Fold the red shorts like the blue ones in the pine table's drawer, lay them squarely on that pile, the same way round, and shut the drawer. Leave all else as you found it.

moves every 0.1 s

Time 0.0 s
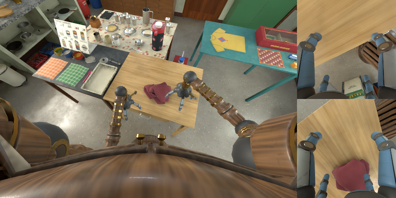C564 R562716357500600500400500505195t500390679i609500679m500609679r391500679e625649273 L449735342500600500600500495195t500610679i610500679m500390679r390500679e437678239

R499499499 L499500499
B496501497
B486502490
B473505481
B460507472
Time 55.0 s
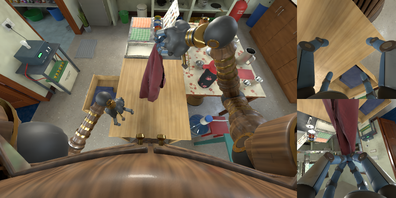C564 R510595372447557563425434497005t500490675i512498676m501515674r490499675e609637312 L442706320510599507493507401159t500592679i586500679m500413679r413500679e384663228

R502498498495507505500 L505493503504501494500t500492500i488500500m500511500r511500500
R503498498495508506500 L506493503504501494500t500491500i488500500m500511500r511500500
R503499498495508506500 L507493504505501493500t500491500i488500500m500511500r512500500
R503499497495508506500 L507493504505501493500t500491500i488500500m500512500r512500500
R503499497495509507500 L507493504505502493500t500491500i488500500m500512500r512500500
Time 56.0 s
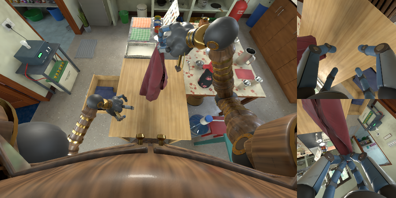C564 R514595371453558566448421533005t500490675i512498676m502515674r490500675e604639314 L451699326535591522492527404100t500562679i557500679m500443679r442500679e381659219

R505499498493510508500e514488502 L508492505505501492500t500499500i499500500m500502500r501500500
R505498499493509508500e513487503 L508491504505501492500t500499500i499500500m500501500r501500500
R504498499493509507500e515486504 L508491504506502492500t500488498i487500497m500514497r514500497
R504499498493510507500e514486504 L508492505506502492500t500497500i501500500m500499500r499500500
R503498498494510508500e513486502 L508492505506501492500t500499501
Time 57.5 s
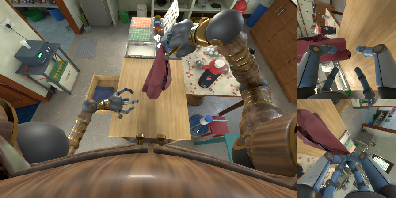C564 R520595370463565567513433573005t500490675i512497676m502515674r490500675e624616317 L465685336572557540503556417089t500555679i554500679m500446679r445500679e382656209

R504498497495508506500e512483500 L507492504505501493500
R503499497495508506500e513482499 L507493504505501493500
R503499498495508507500e508488499 L507494504505501494500
R503498498495507507500 L507494504505502494500
R503498498495507506500e502496500 L506494504504502494500
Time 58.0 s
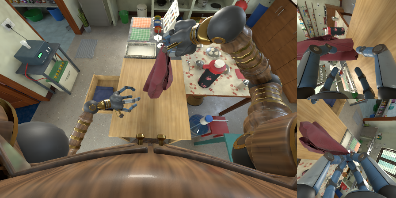C564 R522595370466567566533443575005t500490675i512497676m502515674r490500675e628610317 L470681339579543543508563422089t500555679i554500679m500446679r445500679e384657209

R502499498495507505500e508486500 L505494503504501494500
R502499498496507505500e507488500 L505494503504501495500
R503498497497506505500 L505495503504501495500
R503498498497505505500 L505495502503500495500
R502499498496505504500e500499500 L504495502503500496500
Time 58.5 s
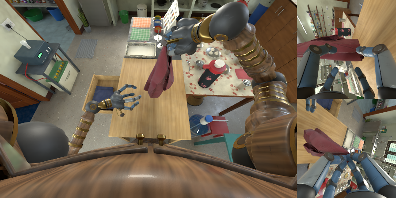C564 R523594369467569564548454575005t500490675i512497676m502515674r490500675e630606317 L473677342584531544513567427089t500555679i554500679m500446679r445500679e386658210

R501499498497505503500e503493501 L504496502503501496500
R501498498498503502500 L503498501502501497500
Rr521500486e503498499
hold
hold
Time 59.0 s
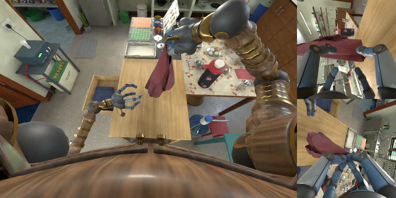C564 R524595369468571563554459574005t500490675i512497676m503515674r490500675e631604317 L474676343586526544516568429089t500555679i554500679m500446679r445500679e387659210

hold
R500499499 L500499499
hold
L500498498
hold
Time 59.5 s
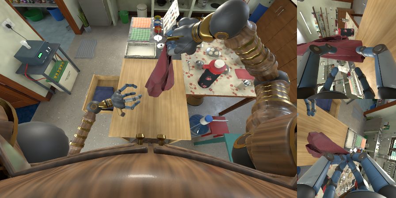C564 R524595369468571563554459574005t500490675i512497676m503515674r490500675e631604317 L474676342586526544516568429089t500555679i554500679m500446679r445500679e387659210

hold
hold
hold
hold
hold
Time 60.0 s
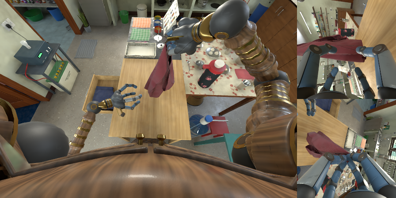C564 R524595369468571563554459574005t500490675i512497676m503515674r490500675e631604317 L474676342586526544516568429089t500555679i554500679m500446679r445500679e387659210

hold
hold
hold
Le497500502
Le488496505
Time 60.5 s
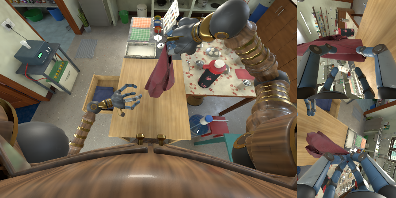C564 R524595369468571563554459574005t500490675i512497676m503515674r490500675e631604317 L474676342586526544516568429089t500555679i554500679m500446679r445500679e386659210

Le479492508
Le475489509
Le475488510
Le475488511
Le475487512
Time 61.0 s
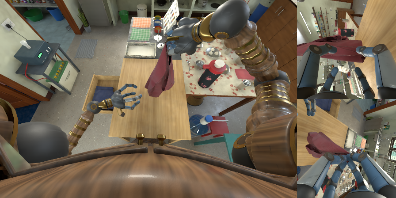C564 R524595369468571563554459574005t500490675i512497676m503515674r490500675e631604317 L474676342586526544516568429089t500555679i554500679m500446679r445500679e373653215

Le475487513
Le476486514
Le477485515
Le478485516
Le478485517
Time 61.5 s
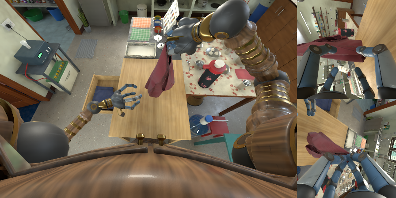C564 R524595369468571563554459574005t500490675i512497676m503515674r490500675e631604317 L474676342586526544516568429089t500555679i554500679m500446679r445500679e360645223

Le479485518
Le481485518
Le482485518
Le483485519
Le485485519
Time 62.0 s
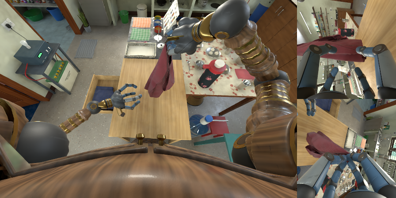C564 R524595369468571563554459574005t500490675i512497676m503515674r490500675e631604317 L474676342586526544516568429089t500555679i554500679m500446679r445500679e349635232

Le487486518
Le488488517
Le489489516
Le491489515
Le493490514
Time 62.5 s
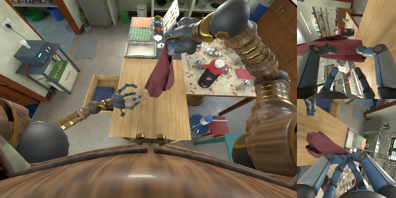C564 R524595369468571563554459574005t500490675i512497676m503515674r490500675e631604317 L474676342586526544516568429089t500555679i554500679m500446679r445500679e343628241

Le494492513
Le494493512
Le495493511
L501499499e496494510
L505499494501498500500t500495500i496500500m500505500r505500500e498497506
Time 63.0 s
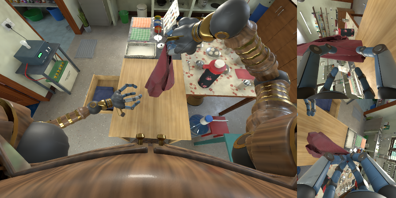C564 R524595369468571563554459574005t500490675i512497676m503515674r490500675e631604317 L475676342586526545516568429089t500554679i554500679m500446679r445500679e340624246

L514499485501494499500t500489500i490500500m500510500r510500500
L522498477501491498500t500488500i489500500m500512500r512500500
L525497476502489498500t500493500i493500500m500507500r507500500e508511497
L525498478502489498500t500493498i490500497m500511497r510500497e511516497
L524499481501490498500t500499500i499500500m500501500r501500500e515521496
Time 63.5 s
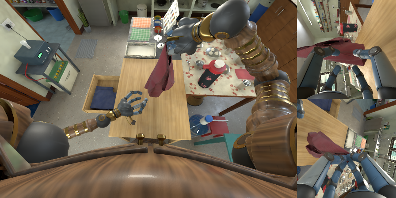C564 R524595369468571563553459574005t500490675i512497676m503515674r490500675e631604317 L486675332577521560531569435060t500540678i540500677m500460678r459500677e343628244

L523499485501490499500t500499500i499500500m500502500r502500500e517524496
L523499488501490499500t500489496i485500495m500515494r516500495e523528491
L523498491502490498500t500499501i501500501m500500501r500500501e528531485
L522498495502490498500t500498499i497500499m500504499r503500499e531531486
R500499498501500501500 L523499499501490498500t500506502i506500503m500493503r493500503
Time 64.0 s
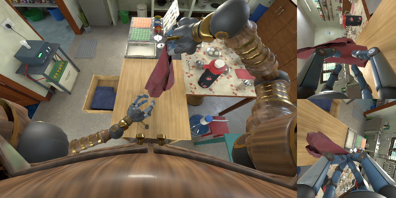C564 R524595369468571563554459574005t500490675i512497676m503515674r490500675e631604318 L498674328564517575545570445052t500537677i537500677m500465677r464500677e356644237

R500499498 L524499502502491498500t500503501m500496502
L524499504502491499500
L525500505502491499500
L525499505502491498500
L524499504503491498500
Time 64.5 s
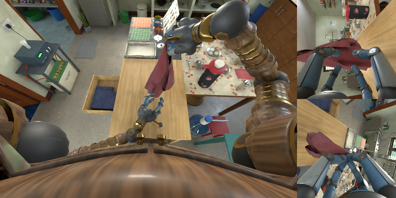C564 R524595369467571563554459574005t500490675i512497676m503515674r490500675e631605317 L511674332551512585556570457059t500540679i539500678m500461679r461500679e376660234

L522499503503491499500
L519499503502492499500e532517506
L515499504501494499500e525513507
L511500507
L508500510
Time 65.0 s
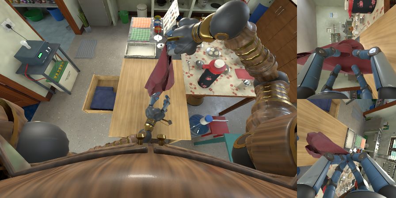C564 R524595369467570563554459574005t500490675i512497676m503515674r490500675e631605317 L519674335541509591562571465059t500540679i539500678m500461679r461500679e391668236

L506501513
L504501514
L502501516
L501501513
L500500506
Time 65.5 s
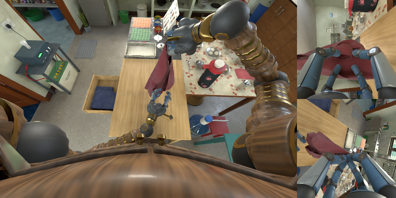C564 R524595369467570563554459574005t500490675i512497676m503515674r490500675e631605317 L522675343541509591561571465059t500540679i539500678m500461679r461500679e397671238

L499499500
hold
hold
hold
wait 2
L498500499
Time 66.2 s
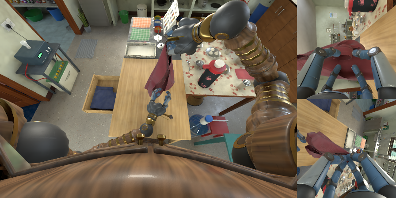C564 R524595369467570563554459574005t500490675i512497676m503515674r490500675e631605317 L522675343542509591561571465059t500540679i539500678m500461679r461500679e397671238

hold
L499499499
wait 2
L501500504
L503500508
L504500510
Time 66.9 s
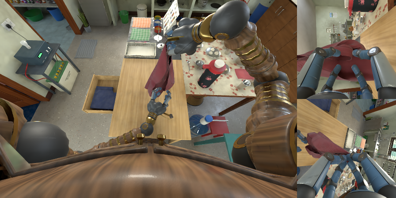C564 R524595369467570563554459574005t500490675i512497676m503515674r490500675e631605317 L522675345542509591561571465059t500540679i539500678m500461679r461500679e398671238

L504501510
L504501510
L504500510
L504500510e508503507
L504501510
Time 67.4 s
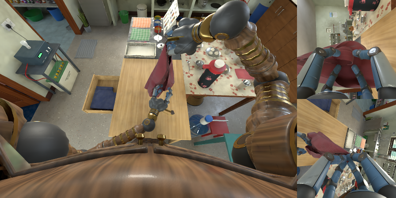C564 R524595369467570563554459574005t500490675i512497676m503515674r490500675e631605317 L525675351541509591561571465059t500540679i539500678m500461679r461500679e403673240

L504501510
L504500509
L502500505
hold
hold
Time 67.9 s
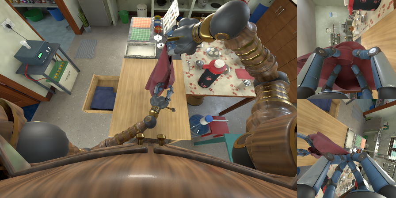C564 R524595369467570563554459574005t500490675i512497676m503515674r490500675e631605317 L527676356542509591561571465059t500540679i539500678m500461679r461500679e406674242

hold
hold
hold
hold
hold
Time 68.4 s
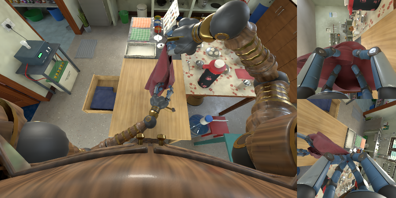C564 R524595369467570563554459574005t500490675i512497676m503515674r490500675e631605317 L527676356542509591561571465059t500540679i539500678m500461679r461500679e406674242

hold
hold
hold
hold
hold
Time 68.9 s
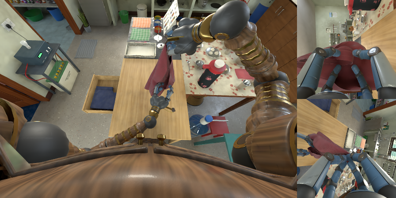C564 R524595369467570563554459574005t500490675i512497676m503515674r490500675e631605317 L527676356542509591561571465059t500540679i539500678m500461679r461500679e406674242

hold
hold
hold
hold
hold
hold
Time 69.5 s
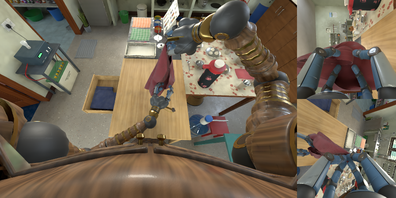C564 R524595369467570563554459574005t500490675i512497676m503515674r490500675e631605317 L527676356542509591561571465059t500540679i539500678m500461679r461500679e406674242

hold
hold
hold
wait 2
L500501501t500499500i499500500m500502500r501500500
L501502504t500497499i496500499m500505498r504500499
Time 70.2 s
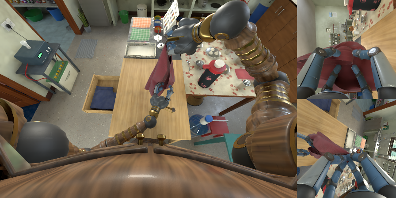C564 R524595369467570563554459574005t500490675i512497676m503515674r490500675e631605317 L527676356542509591561571465059t500540679i539500679m500461679r461500679e407674242

L501502505t500489496i484500494m500517493r516500494
L501502505t500499500i498500500m500502500r502500500
L501503505t500492497i489500496m500511496r511500496
L501503504t500504502i507500503m500492503r493500503
Lt500503502m500493503
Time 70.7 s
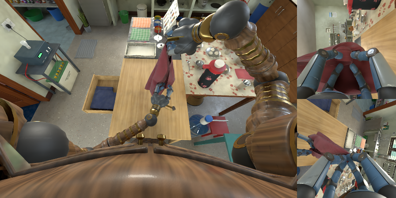C564 R524595369467570563554459574005t500490675i512497676m503515674r490500675e631605317 L528678359542509591561571465044t500533677i531500677m500469676r469500677e409675243

hold
L499499499
Lm500499500
hold
hold
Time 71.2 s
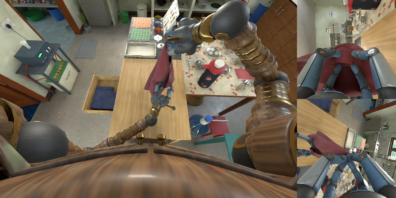C564 R524595369467570563554459574005t500490675i512497676m503515674r490500675e631605317 L528678359542509591561571465053t500537679i536500678m500464679r463500678e409675243

hold
hold
hold
hold
hold
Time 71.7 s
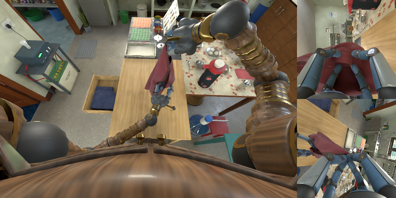C564 R524595369467570563554459574005t500490675i512497676m503515674r490500675e631605317 L528678359542509591561571465053t500537679i536500678m500464679r463500678e409675243

hold
hold
hold
hold
hold
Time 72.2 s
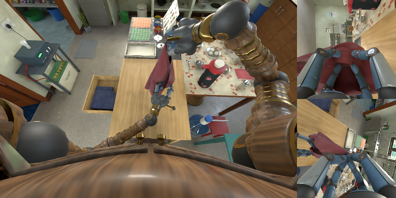C564 R524595369467570563554459574005t500490675i512497676m503515674r490500675e631605317 L528678359542509591561571465053t500537679i536500678m500464679r463500678e409675243

hold
hold
hold
hold
hold
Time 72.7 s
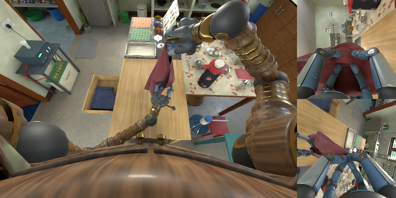C564 R524595369467570563554459574005t500490675i512497676m503515674r490500675e631605317 L528678359542509591561571465053t500537679i536500678m500464679r463500678e409675243

hold
hold
hold
hold
hold
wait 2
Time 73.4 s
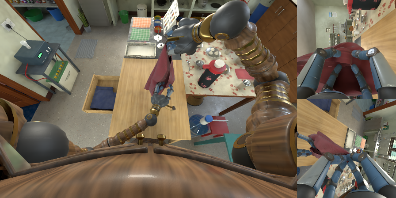C564 R524595369467570563554459574005t500490675i512497676m503515674r490500675e631605317 L528678359542509591561571465053t500537679i536500678m500464679r463500678e409675243

hold
hold
hold
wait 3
L499499500t500498500i499500500m500501500r501500500
L500499501t500495500i494500500m500505500r506500500
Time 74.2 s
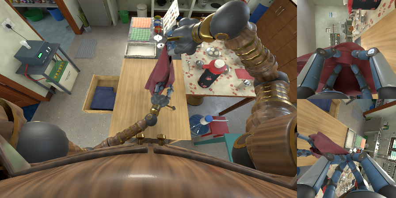C564 R524595369467570563554459574005t500490675i512497676m503515674r490500675e631605317 L528678360542509591561571465053t500536679i536500678m500464679r463500679e409675243

L500500501t500495500i490500500r510500500
L500500501t500493500i489500500m500507500r511500500
L500499501i495500500m500506500r505500500
L500499501t500495500i495500500m500505500r505500500
Lt500495500m500505500
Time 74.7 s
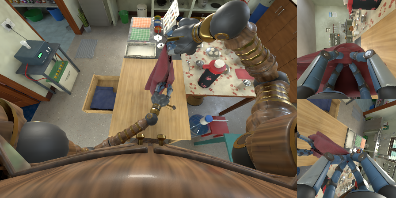C564 R524595369467570563554459574005t500490675i512497676m503515674r490500675e631605317 L529678361542509591561571465036t500527679i526500679m500472679r474500679e410675243

Lt500499499i499500499m500501499r501500499
Lt500492496i488500494m500512494r512500494
Lt500485492i478500488m500522488r522500488
Lt500481490i473500485m500527485r527500485
Li482500489m500518489r519500489
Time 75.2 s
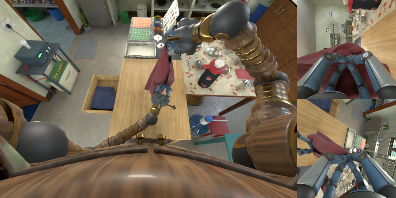C564 R524595369467570563554459574005t500490675i512497676m503515674r490500675e631605317 L529678361542509591561571465009t500515674i512501673m500486673r487500673e410675243

Lt500490494m500516491
hold
hold
Lt500489494i484499490m500516490
hold
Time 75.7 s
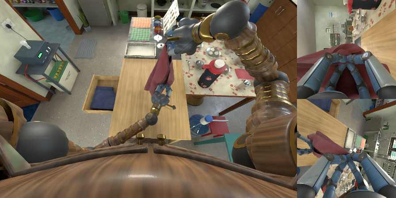C564 R524595369467570563554459574005t500490675i512497676m503515674r490500675e631605317 L529678361542509591561571465009t500515674i512501673m500487673r487500673e410675243

hold
Lr517500489
Li483499489m500517490r518500489
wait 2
Lt500488493
hold
Lm500517489
L497499497
L493497493
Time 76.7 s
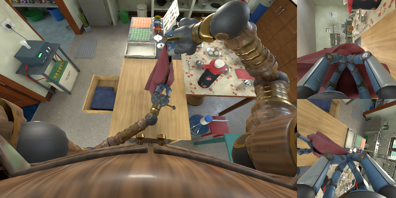C564 R524595369467570563554459574005t500490675i512497676m503515674r490500675e631605317 L528678360542509591561571465009t500515675i512501673m500487673r488500674e410675243

L490496490
L490495489
L490496489
L490496489
L489496489
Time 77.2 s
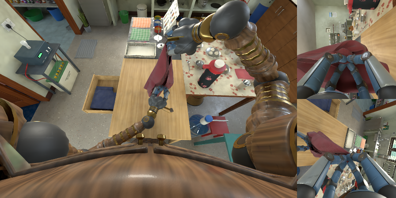C564 R524595369467570563554459574005t500490675i512497676m503515674r490500675e631605317 L523676355542509590561571465009t500515675i512501673m500487673r488500674e404673240

L489495489
L490496488
L490496488e487496498
L491496491
L495498495
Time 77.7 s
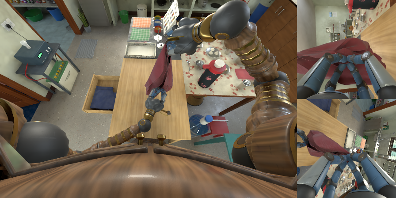C564 R524595369467570563554459574005t500490675i512497676m503515674r490500675e631605317 L518674350542509590561571465009t500515675i512501673m500487673r488500674e397671238

hold
hold
hold
hold
hold
